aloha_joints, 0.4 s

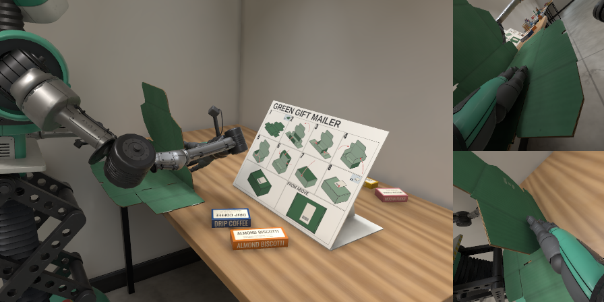R joints 47 37 -38 71 111 -105 -4, 405 -162 880, -90 29 -32, 40 86 -33, 31, tips 59 102 75, 26 143 97, 4 153 101, -18 145 97, -40 123 85. L joints -16 29 -3 116 78 -58 -72, 342 132 731, 16 -33 -93, -33 87 -36, 30, tips 52 -104 74, 27 -144 95, 4 -155 100, -18 -145 97, -40 -121 87. Torso joints 240. Base. Camera 10 -1130 1265, 49 81 -32, 85 -52 1
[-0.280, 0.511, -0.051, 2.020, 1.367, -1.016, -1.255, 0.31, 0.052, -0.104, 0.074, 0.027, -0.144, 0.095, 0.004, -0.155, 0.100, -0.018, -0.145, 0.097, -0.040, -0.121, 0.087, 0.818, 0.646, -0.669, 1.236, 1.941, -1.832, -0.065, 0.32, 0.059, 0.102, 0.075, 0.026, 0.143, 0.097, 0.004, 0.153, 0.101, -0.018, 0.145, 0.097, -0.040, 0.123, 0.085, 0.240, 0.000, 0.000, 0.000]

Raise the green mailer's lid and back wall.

[-0.256, 0.530, -0.093, 2.013, 1.267, -1.029, -1.172, 0.16, 0.055, -0.104, 0.075, 0.025, -0.132, 0.108, 0.006, -0.136, 0.117, -0.017, -0.137, 0.106, -0.040, -0.122, 0.085, 0.700, 0.764, -0.646, 1.479, 1.875, -1.696, -0.252, 0.32, 0.057, 0.103, 0.075, 0.027, 0.143, 0.095, 0.005, 0.153, 0.103, -0.018, 0.145, 0.097, -0.040, 0.123, 0.085, 0.239, 0.000, 0.000, 0.000]
